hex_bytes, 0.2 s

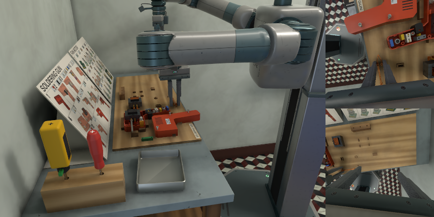R -21 256 1261, 0 100 0, 13 0 99, 128. L 40 446 1001, 1 100 0, -99 1 -14, 22. Base. Camera 475, -1 43 90, 100 3 0

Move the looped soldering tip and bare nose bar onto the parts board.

8008008008008008000008057FD814800800800EA1800800800
